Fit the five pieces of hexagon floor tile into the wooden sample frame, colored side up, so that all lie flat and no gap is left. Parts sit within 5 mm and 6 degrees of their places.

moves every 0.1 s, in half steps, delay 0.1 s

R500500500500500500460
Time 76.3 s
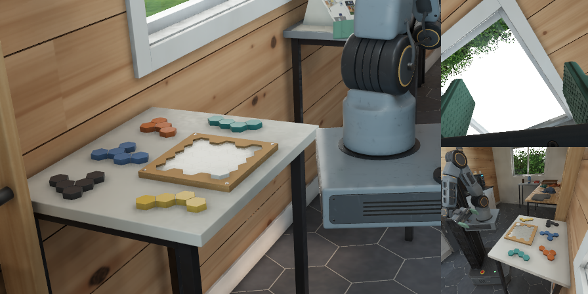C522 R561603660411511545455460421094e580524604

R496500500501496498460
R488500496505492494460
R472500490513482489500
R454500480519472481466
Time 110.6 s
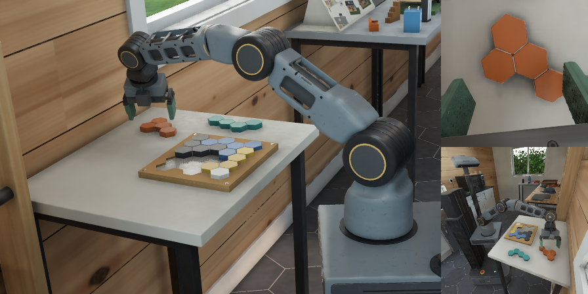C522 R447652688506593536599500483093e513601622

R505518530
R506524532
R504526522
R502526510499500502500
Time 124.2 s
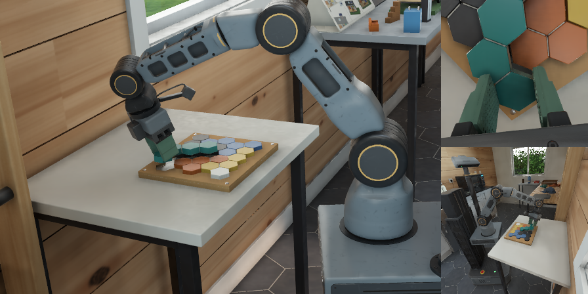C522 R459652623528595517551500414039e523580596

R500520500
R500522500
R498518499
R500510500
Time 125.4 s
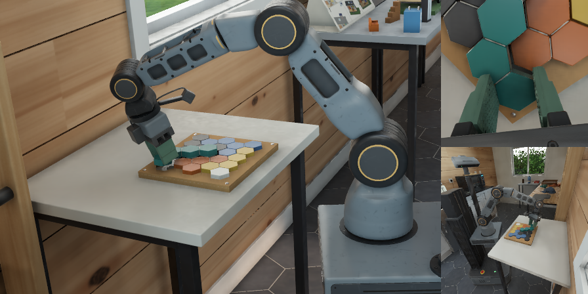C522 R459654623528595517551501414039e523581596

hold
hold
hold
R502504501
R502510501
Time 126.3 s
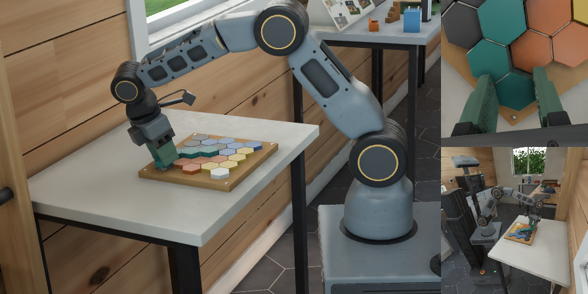C522 R459656623528595517551501414039e523581596

R501510498
hold
hold
hold
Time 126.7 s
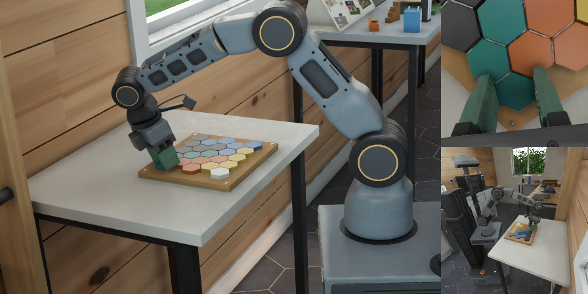C522 R459658623528594517551501414039e522582596

R500500500499500502510
R500500500499500502507
hold
hold
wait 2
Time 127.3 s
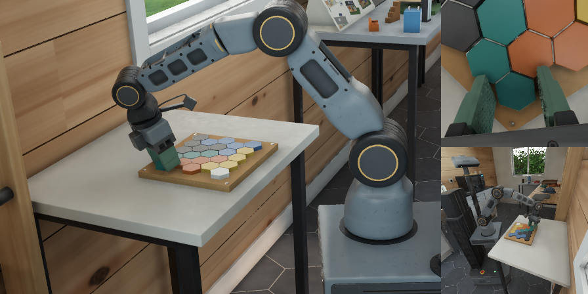C522 R459658623527595517551501414046e522581596

hold
hold
R499488502
R498474499
R501454489
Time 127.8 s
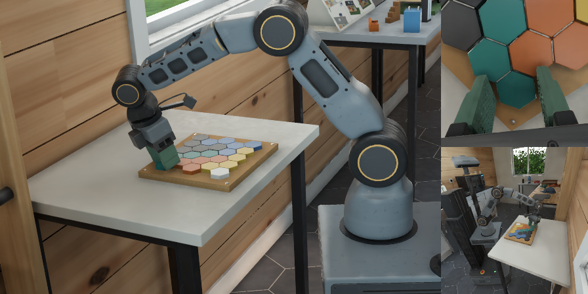C522 R459656623527595517551501414046e522581596

R506438476500500500540
R511428449500500500540
R517430425500500500540
R519440415500500500540
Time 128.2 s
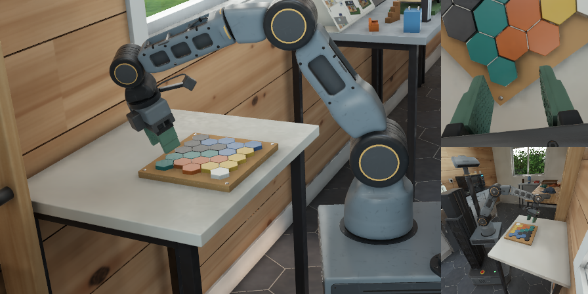C522 R461643616527595517551501414055e527578594

R518450422499500497534
R515460433
R510468446
R506478467
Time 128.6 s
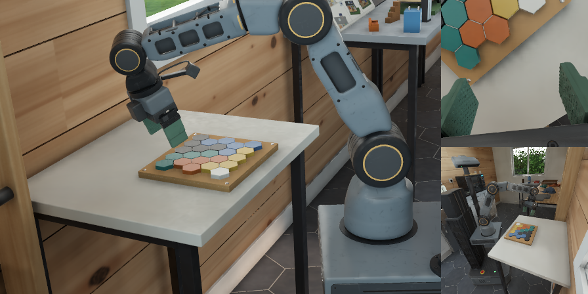C522 R464633600528595517551501414091e533574588

R505486482
R502492492
hold
hold
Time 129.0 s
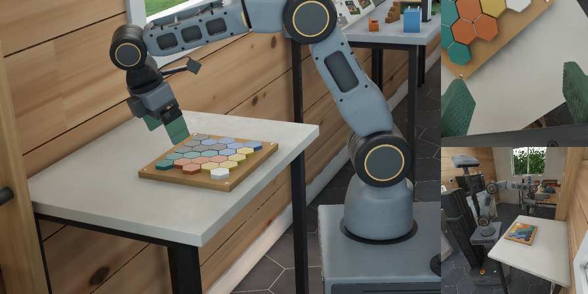C522 R465630596528595517551500414094e534574586

hold
hold
hold
hold
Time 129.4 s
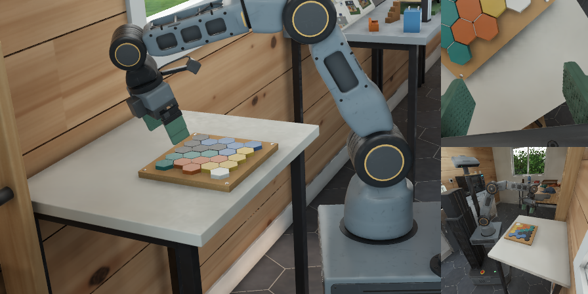C522 R465630596528595517551500414094e534574586

hold
hold
hold
hold
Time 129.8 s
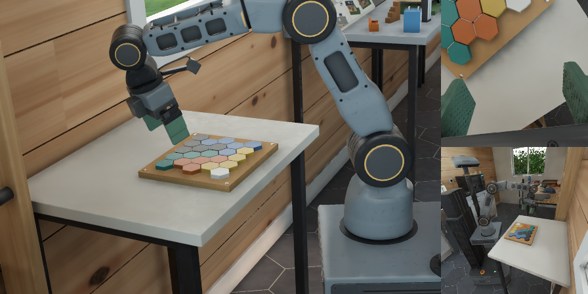C522 R465630596528595517551500414094e534574586

done
